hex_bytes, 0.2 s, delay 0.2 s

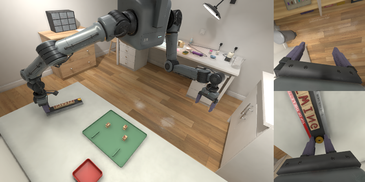R -561 742 646, 0 100 0, 47 0 -88, 32. L 516 603 643, -3 99 -14, -52 10 85, 94. Base. Camera 1580, 6 63 78, 100 -10 0

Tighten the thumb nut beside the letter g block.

800800800800800800CC5800800800800800800000800800800
